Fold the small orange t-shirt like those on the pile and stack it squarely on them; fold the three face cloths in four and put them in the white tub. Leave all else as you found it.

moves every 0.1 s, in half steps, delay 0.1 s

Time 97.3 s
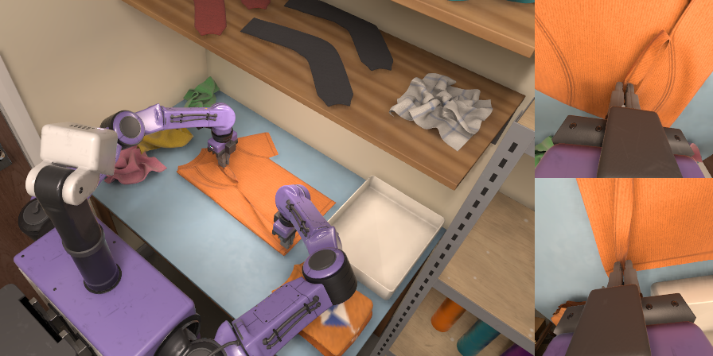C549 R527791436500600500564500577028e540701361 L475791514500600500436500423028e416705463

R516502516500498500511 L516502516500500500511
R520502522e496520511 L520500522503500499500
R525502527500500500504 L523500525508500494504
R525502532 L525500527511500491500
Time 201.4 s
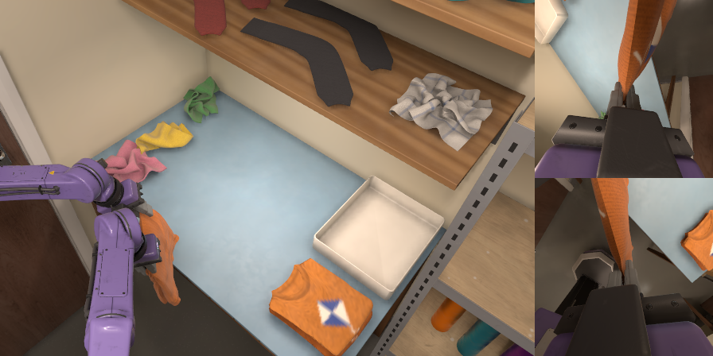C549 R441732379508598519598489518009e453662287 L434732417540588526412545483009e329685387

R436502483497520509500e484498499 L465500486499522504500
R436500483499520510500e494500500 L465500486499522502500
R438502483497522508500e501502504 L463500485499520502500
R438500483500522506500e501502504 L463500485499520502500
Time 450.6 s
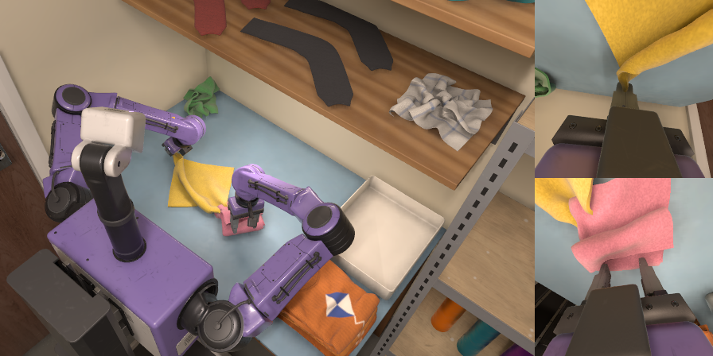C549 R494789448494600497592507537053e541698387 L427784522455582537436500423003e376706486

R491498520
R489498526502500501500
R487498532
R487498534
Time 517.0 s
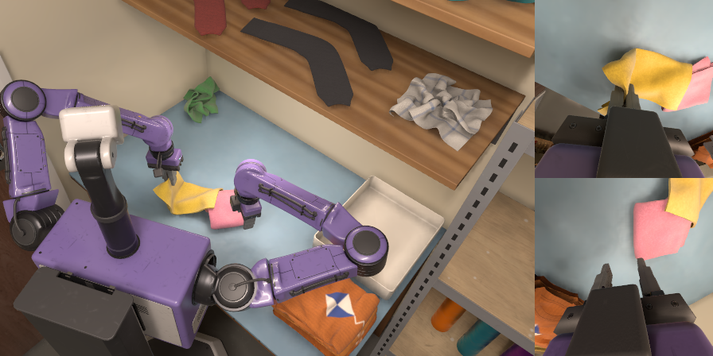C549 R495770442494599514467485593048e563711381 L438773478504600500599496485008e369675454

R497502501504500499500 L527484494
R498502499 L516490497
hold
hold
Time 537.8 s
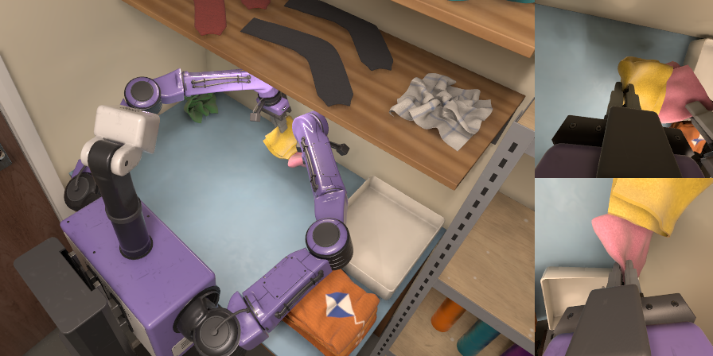C549 R554750477522592532521463591009e543704376 L530749512530595504566482427009e432698488

B503500436
L498500499 B502500444
B502500454
R496498501 L496498501 B502500465
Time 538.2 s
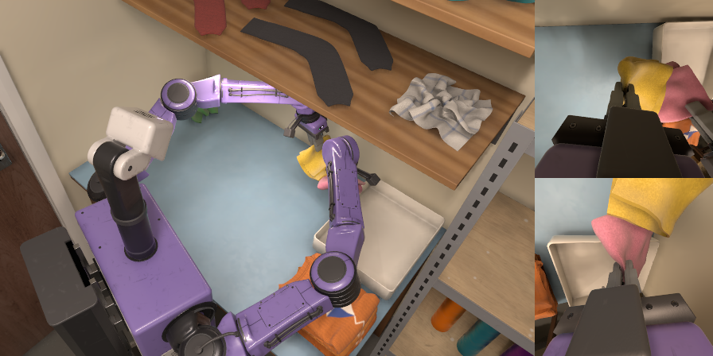C549 R571750455527592528537463586009e543704357 L554750493530595499553482417009e453698487

R497498503 B501500477
L496500505 B501500488
R497498503 B505500490
B514500477
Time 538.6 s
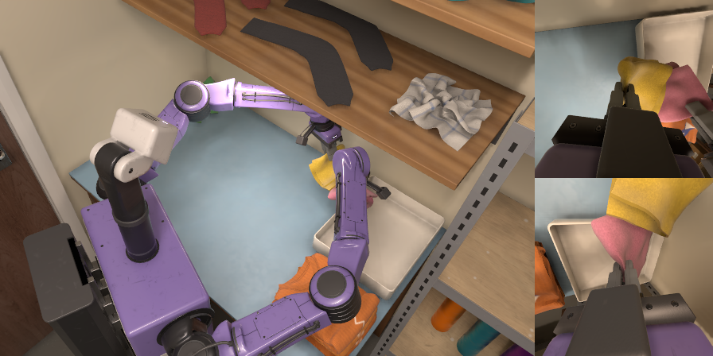C549 R575749449529592526541463584009e543704353 L560749488530595497548482414009e460698487

R504502501 B524499460
R511506497 B530499450
L510504495 B528499454
L503500499 B520499468
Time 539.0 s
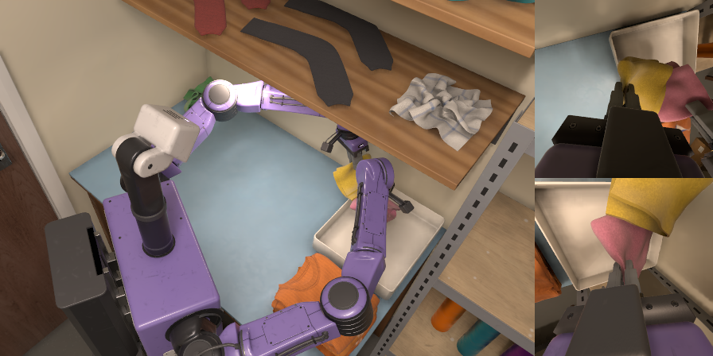C549 R595751435531592522551464578009e550704344 L585750476529596493537482409009e484698487

B508500486
R486492504 L486492504
hold
hold
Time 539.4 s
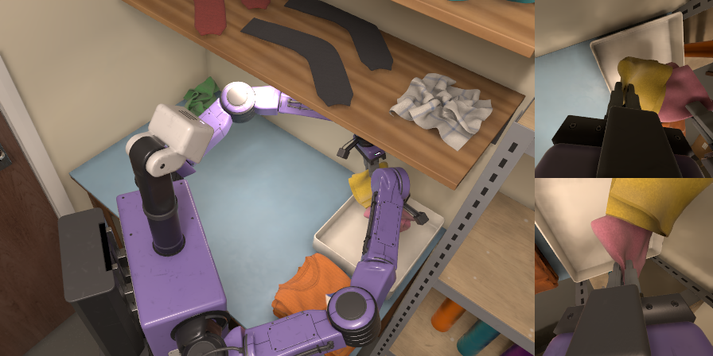C549 R597749433533592521553463577009e551704342 L587749473530595493535482408009e488698487

hold
hold
hold
hold
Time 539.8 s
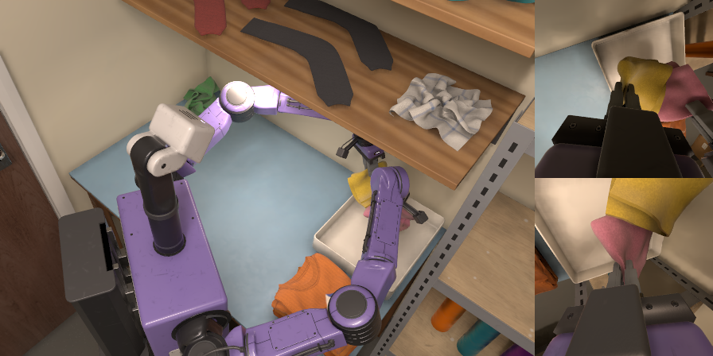C549 R598750433532592522553464577009e551704342 L588750473529595493535482408009e488698487

R498498499
hold
hold
hold
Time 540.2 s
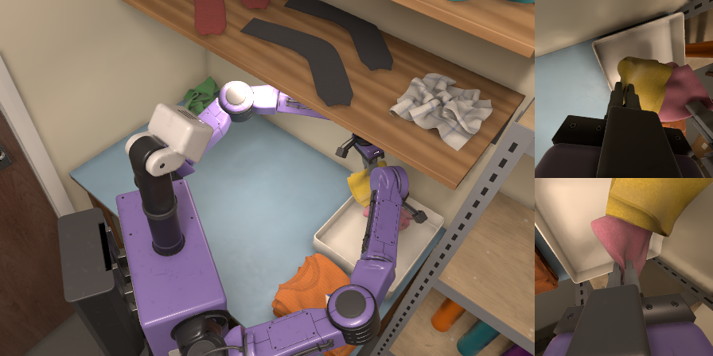C549 R597750433532592521553464577009e551704342 L588750474529595493535482408009e488698487

hold
R503502499 L503502499
R507504498500502500500 L509504497
R515510494 L518510496501502498500
R522514492501504498500 L527514494499504497500
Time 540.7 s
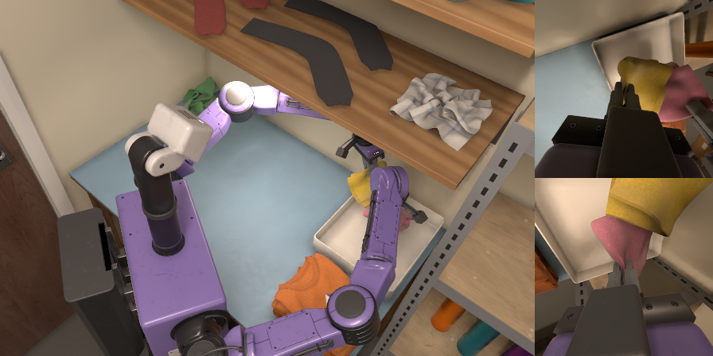C549 R598750433533592521553464577009e551704342 L588750473529595493535482408009e489699486

R527522490 L532522492
R529526489499506496500 L537528489499506496500
R529530489 L537530489
R525532489499506496500 L533532490499506496500
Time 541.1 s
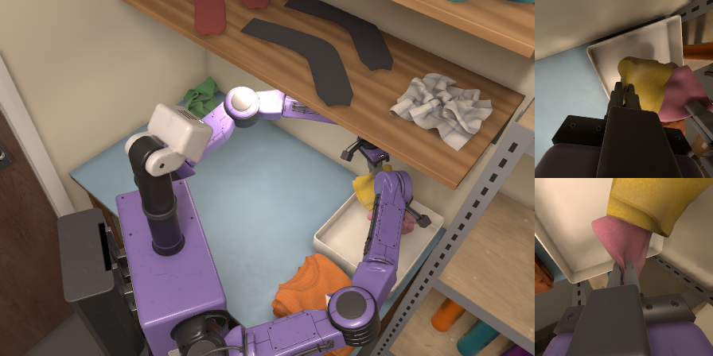C549 R602754431534592521554463576009e551706342 L593754472530595491533481408009e494702483

R520534492 L526534492499506496500
R515536492501506496500 L519536494499506496500
R510538495 L515540494499504496500
R506542494e508522496 L508542496
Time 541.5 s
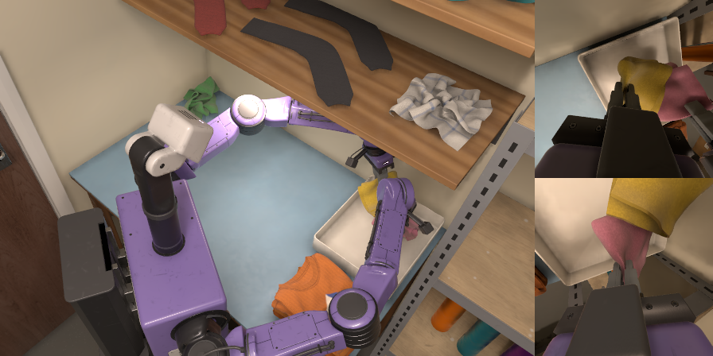C549 R605759430536591520555462574009e552708342 L598759471532594490530480407009e497706481

R504546495 L504546495
R502548494500502500500 L501548496
R500544494 L499544496
R496538492497502501500 L496538494
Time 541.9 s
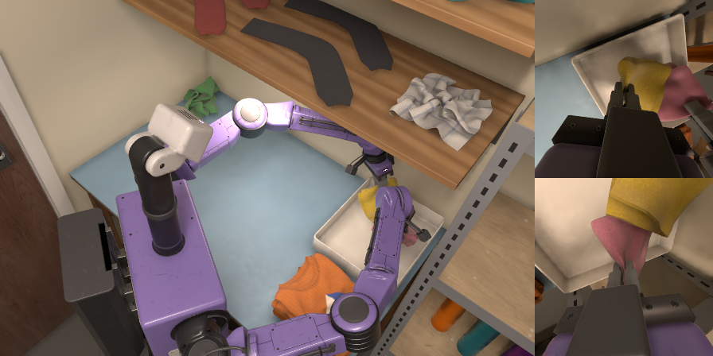C549 R606766429537591520555462574009e553712341 L598766470532594490530480407009e497708481

R489532488496502505500 L489530488499502502500
R483526482496502507500 L483526482499502504500e497510509
R477522473495502509500 L477522475498502506500
R471520467495502509500 L471520467496502505500
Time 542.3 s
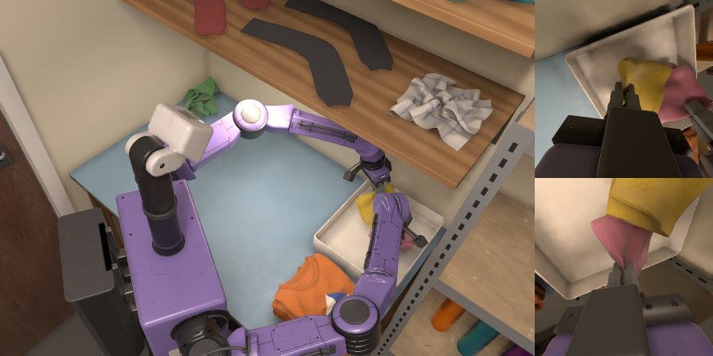C549 R604771427535592518557464574009e553713340 L597771468531594490530480407009e497709483

R467514466493502508500 L467514466
R467510466493502508500e504498470 L467510466499500504500
R472506472 L473506472499500504500
R480504478 L480502478
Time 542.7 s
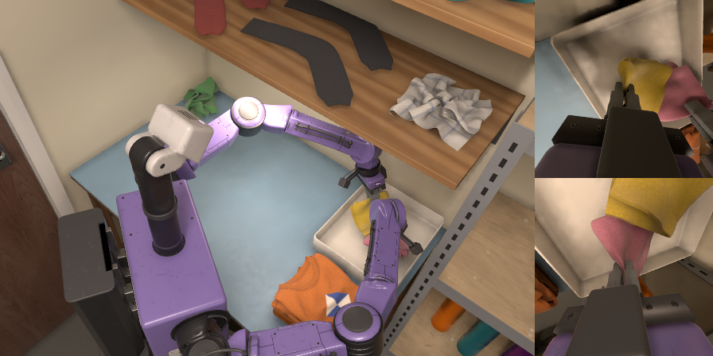C549 R600774422532594515558469575009e554712335 L592774463529595489530479407009e495707485

R489502488499500504500
hold
R496500499
hold
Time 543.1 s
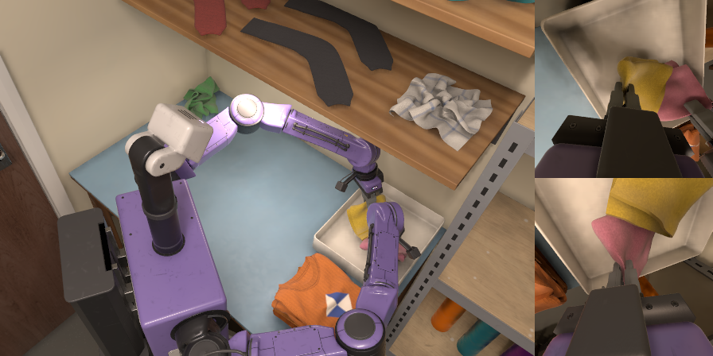C549 R598774420530594514559470575009e554712334 L590774461528595488531480407009e494707485

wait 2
R497500497497502501500 L497502497
R496504494497502503500 L494504494499502502500
R489510488494502504500 L489510488
R487516483494500506500 L486516485497502503500
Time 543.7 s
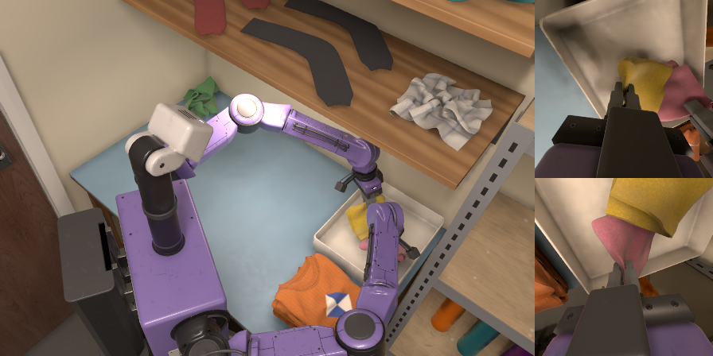C549 R597774420529595513559471575009e554712334 L590774461528595488531480407009e494707485

R482522479493502508500 L482522479
R480528477492502510500 L480528477497502503500
R480532477492502510500 L480532477498502506500e499512504
R482534479491502509500 L482536479
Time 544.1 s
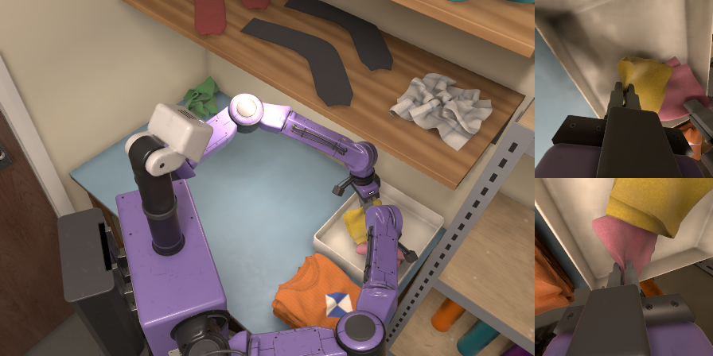C549 R595778417526596510561476576009e555712332 L587778458526596487531479407009e494707485

R483538482492500510500 L483538482
R486538485493500508500 L487540483497500503500
R488538485494500506500 L488538485
R491536489494502504500 L491536489
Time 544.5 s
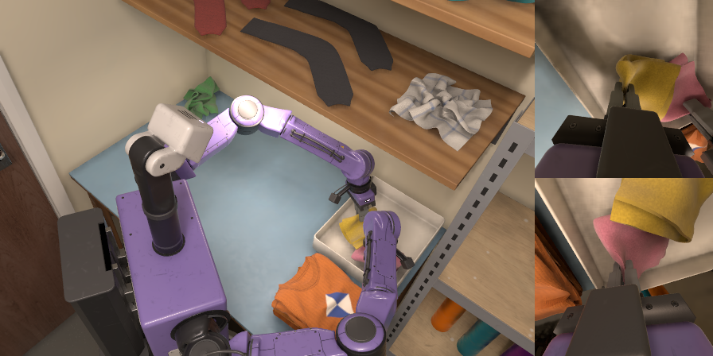C549 R592784414521598506562482577009e555714332 L585784455524596486531479407009e494709486

R492530491 L492528491
R496522494497500503500e502516501 L495522496
hold
hold
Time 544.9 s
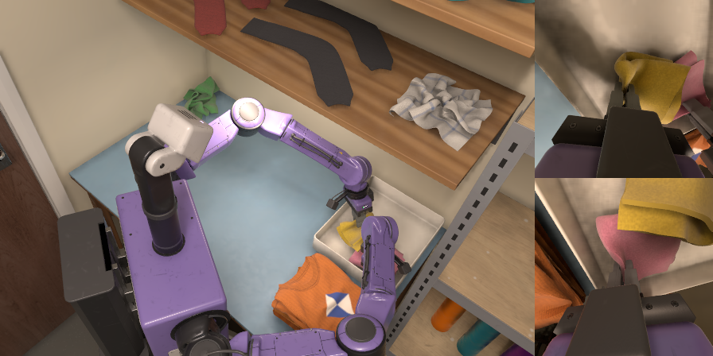C549 R591788413520598504562484577009e555716332 L584788454523596486532478408009e495710486

hold
hold
hold
hold
L500502500500502500504
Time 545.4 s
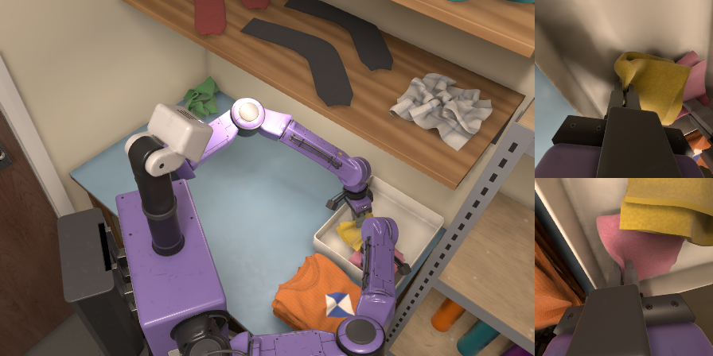C549 R591789412519598504562484577009e555717332 L584789454524596485532478408009e494711486

R498502499500500500510 L499502502499500502510
L499502504499500502504
R497500497500500500507 L498500506500500500507
R497498497 L495498509
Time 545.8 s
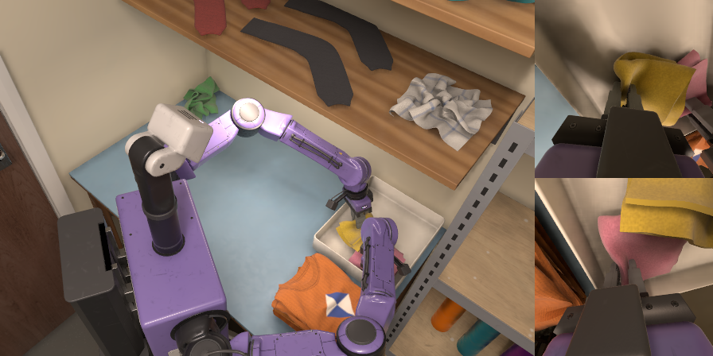C549 R591789412519598504562484577022e555717332 L584789454523596485532478408020e494711486

R496498494500500500505 L494496511500500500513
R496498494 L496494513
R496496494 L496494513
R496490494 L496490513
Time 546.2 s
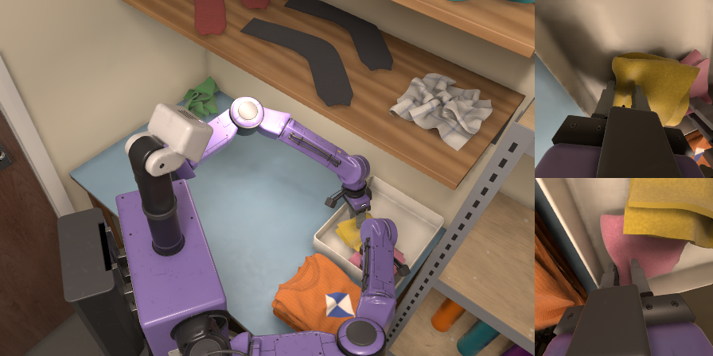C549 R590789411519598504562484577027e555716331 L583788456523596485531478408033e493710487

R496484494 L496488513
R495478496 L496482513
R497474497 L496478513
R496466499 L496468513e488492511
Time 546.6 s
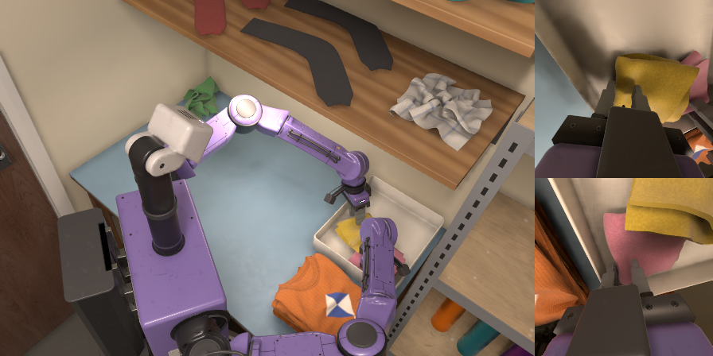C549 R590786411519598504562484577027e555714330 L582786458523596485532478408033e492709488

R496458501500500500503 L496458513
R494446504 L496444511
R492436506e496476501 L494432511
R490428505 L488426504
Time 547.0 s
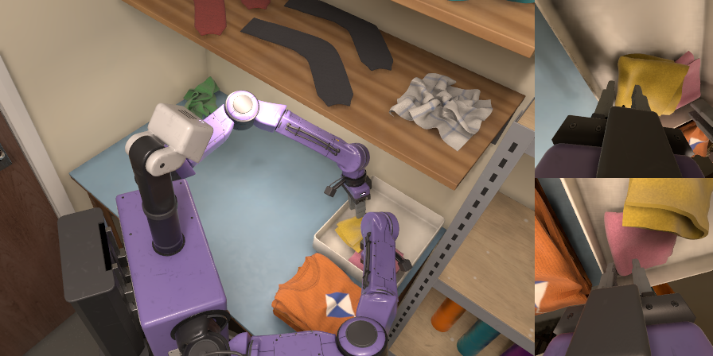C549 R589778411520598504562484577030e554710329 L582778460523596485532478408033e490706489

R486424504 L481422500
R484424503 L473424493
R480428502 L466428489e469462511
R482442503 L469442485e473472510
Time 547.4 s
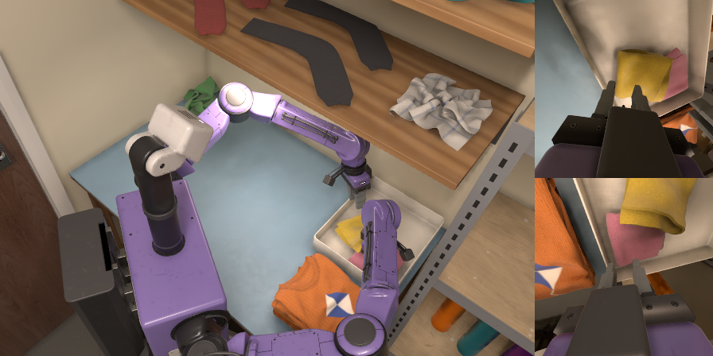C549 R587766412520598505562484577030e553705329 L578766459523596485532478408033e486700491

R487460502 L475458487
R494476500 L485476493
hold
hold
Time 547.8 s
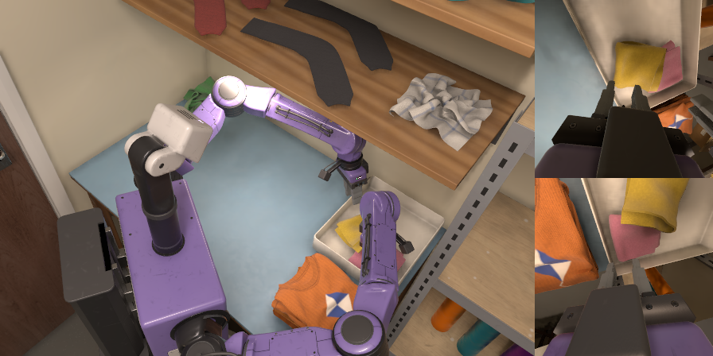C549 R585761412520598504562484577030e552702329 L575761458523596485532478408033e483698492

L498498499
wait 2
B500500501
B500500508
B500500521
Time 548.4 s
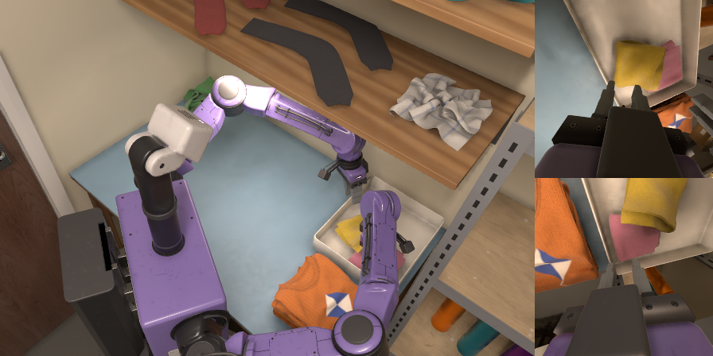C549 R585761412519598504562484577030e552702329 L575761458523596485532478408033e482697492

R497500503 B500500536
R496500505 B500500549
R496500505 L496500505 B500500560
B500500568
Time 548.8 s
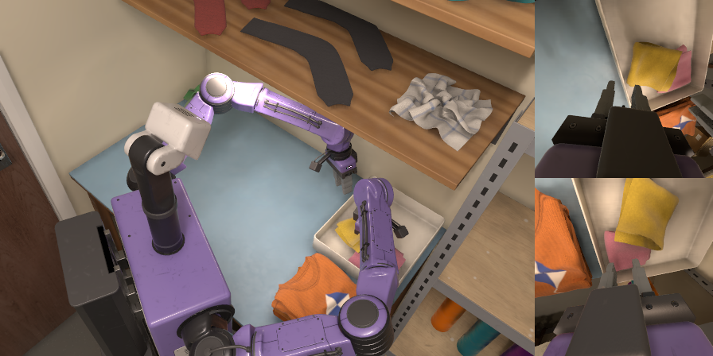C549 R580761428519598507553484584030e558702344 L564761472524596488542478412033e466697496

R499500502 B500500573
B500500574
B500500572
B500500566
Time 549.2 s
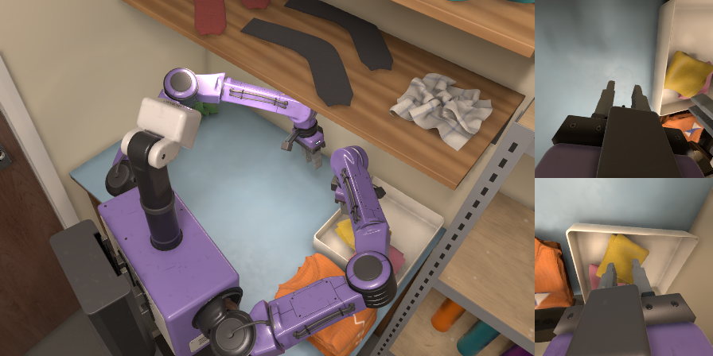C549 R566761456517598510533484593030e562702370 L541761496526596493560478423033e440697498

B500500558
B500500547
B500500534
R501500496 L503500499 B499500519
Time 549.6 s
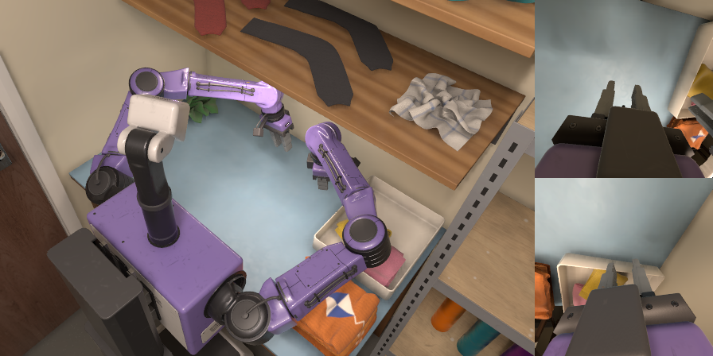C549 R551761475515598513518484597030e562702387 L520761510527596498572478434033e422698496

R503500497 L503500497
R504498495 L506500496
hold
L502500501
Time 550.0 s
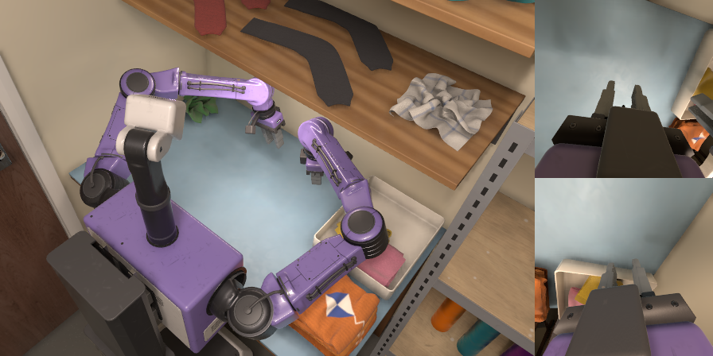C549 R549761476515598513516484597030e562702388 L518761511527596498573478435033e421697495

hold
hold
hold
hold
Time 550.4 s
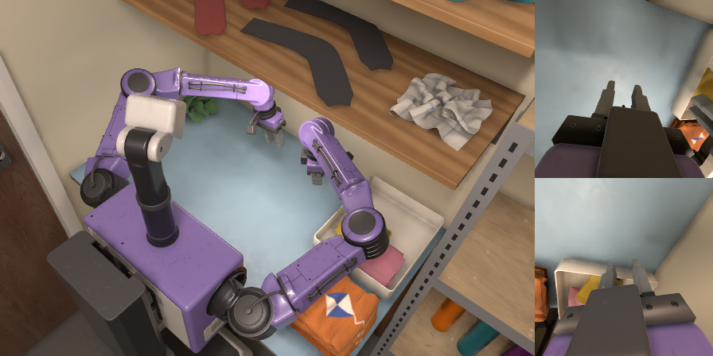C549 R549761476515598513516484597030e562702387 L518761511527596498573478435033e421697495

L492500506500498500500
L478500514499494502500
L457500528501490504500
L437500542499484508500
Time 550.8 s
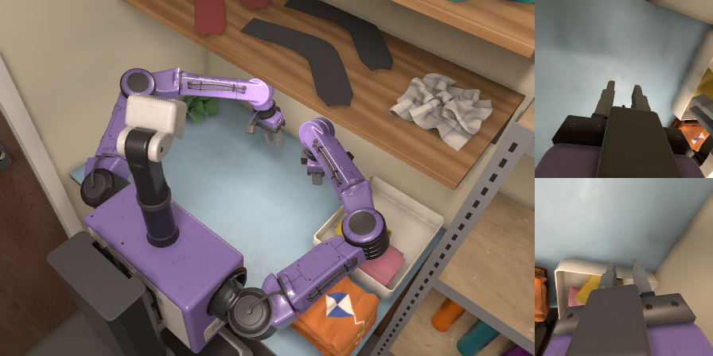C549 R550761476515598513516484597030e562702387 L516761512527596499574479436033e419697495

L418502557499480510500e447498506
L404502567498474512500e439502505
L393506574500472513500e439502505
L392506578500472513500e438504502
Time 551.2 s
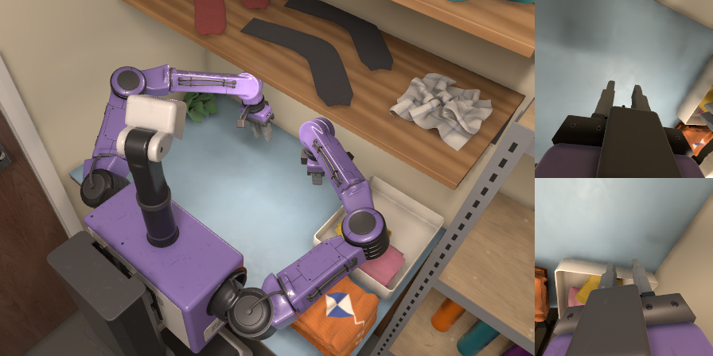C549 R550761476515598513516484597030e562702387 L504761521522598501582482445033e411697496

L391506580500472513500e445502501
L393506580499472515500e451506501
L395508581499470515500e458508501
L397510581499470515500e464510501
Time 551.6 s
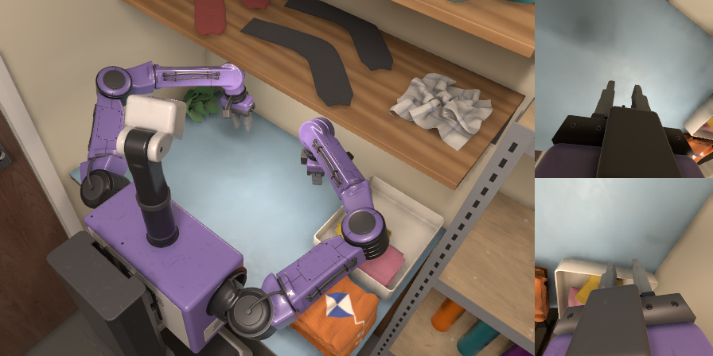C549 R550761476515598513516484597030e562702387 L487762533515599503590488458033e402698496

L399512582498470512500e468510500
L399516582496470511500e474516502
L401522583495470509500e478518503
L402530583495470509500e485524506
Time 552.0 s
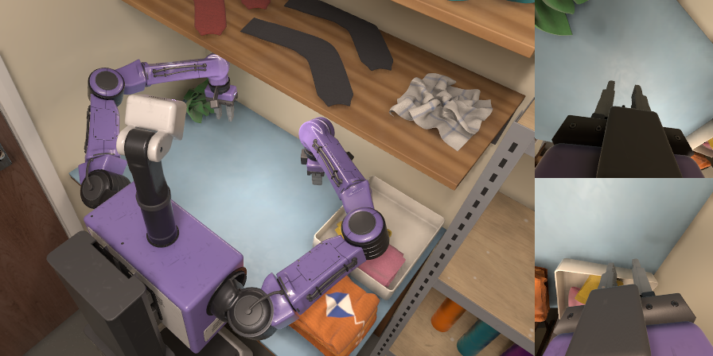C549 R550761476515598513516484597030e562702387 L471764546508600504596493474033e397700496

L404538586495470509500e493528508
L406544585495470509500
L413546578497470509500
L422542569497474508500
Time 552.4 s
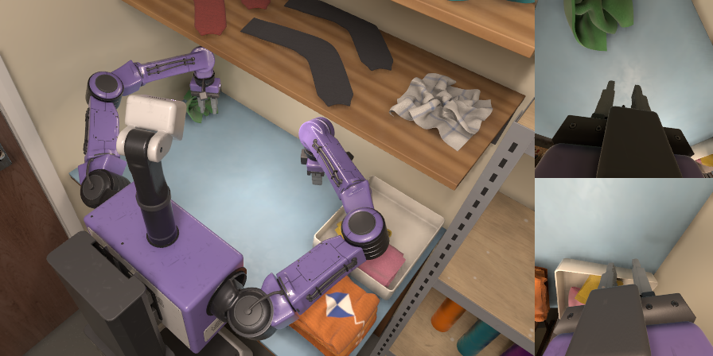C549 R550761476515598513516484597030e562702387 L456770559503600501599497490033e397704498

L442534554498480506500
L459522539499486504500
L478514522
L488506511
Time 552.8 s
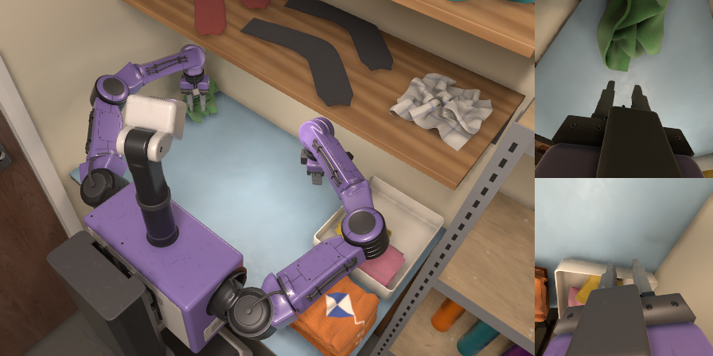C549 R549761476515598513516484597030e562702387 L447775567500600500600500501033e400707499

hold
hold
hold
hold
L499508504
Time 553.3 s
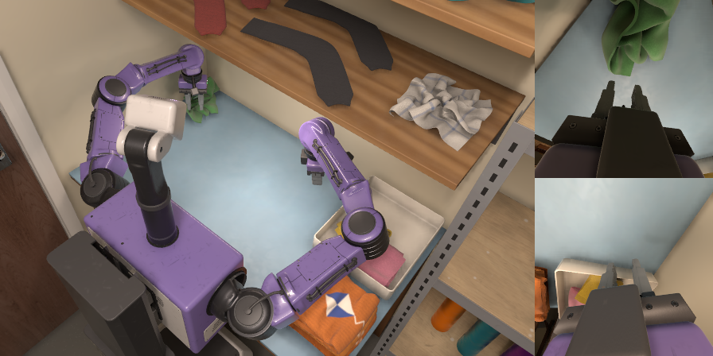C549 R550761476515598513516484597030e562702387 L445776568500600500600500502033e400708499

L496520511500500500497
L494536519
L494552525
L495558521
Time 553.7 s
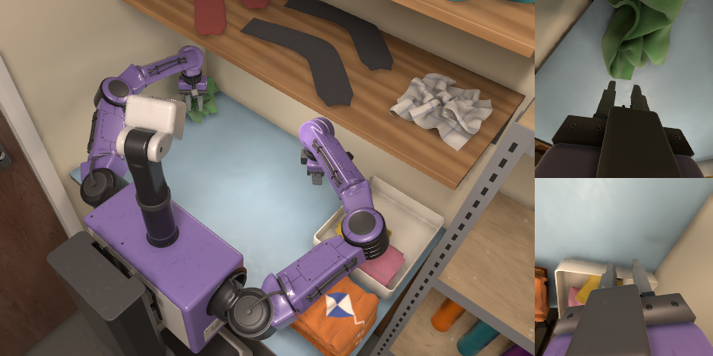C549 R549761476515598513516484597030e562702387 L445780571500600500600500502030e402710500

L496560513
L498554506
L499548502
L499538502
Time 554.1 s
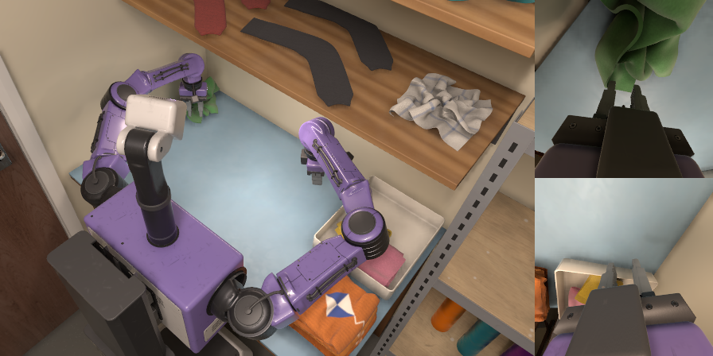C549 R550761476515598513516484597030e562702387 L444789572500600500600500502030e405715501

L500526500
hold
hold
L500502500
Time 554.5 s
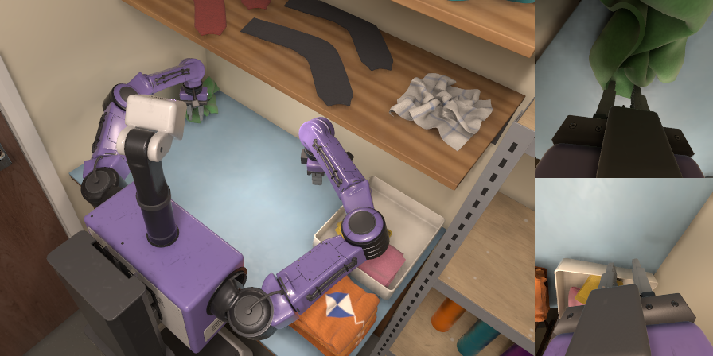C549 R550761476515598513516484597030e562702387 L444793572500600500600500502030e405716501

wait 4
L500502500
L500504500
L500506500
L500508500
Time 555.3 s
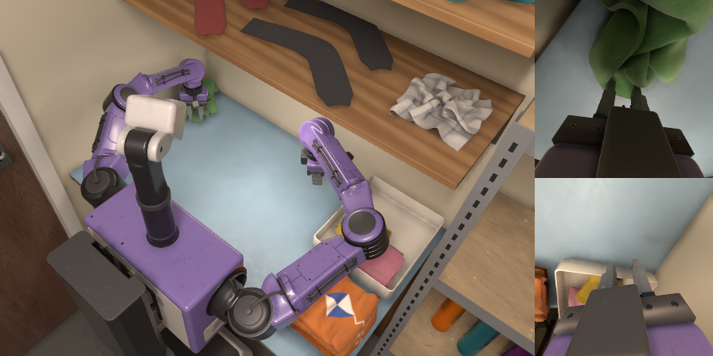C549 R550761476515598513516484597030e562702387 L444793573500600500600500502030e406716501

L500508500
L500508500
L500508500
hold
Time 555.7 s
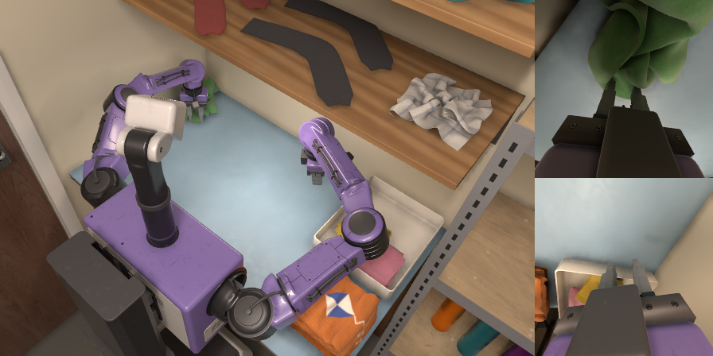C549 R550761476515598514516484597030e562702387 L444794573500600500600500502030e406717501

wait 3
L498506499500500500495
L496508499
L494508498500500500495
L494506500
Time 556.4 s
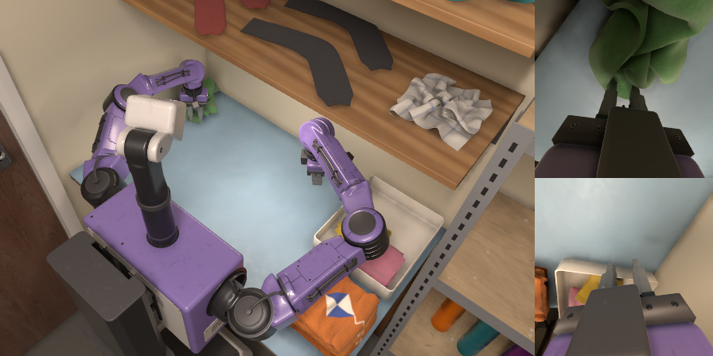C549 R550761476515598514516484597030e562702387 L444794573500600500600500502020e405716501

L492506499500500500496
L491508501
L491508501500500500495
L489506501
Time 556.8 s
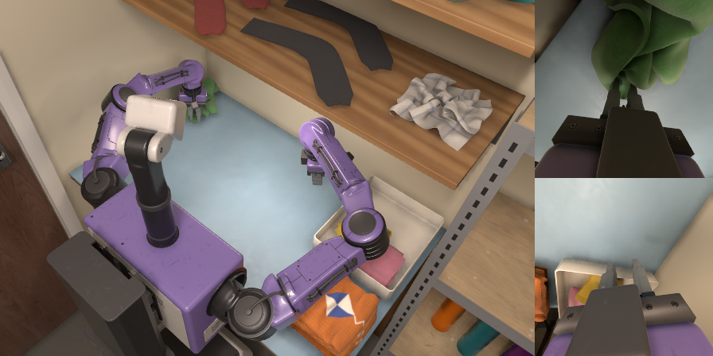C549 R550761476515598514516484597030e562702387 L443794572500600501600500502012e404716501

L489506501500500500497
L489508501
L492508499499500502497
L492508499
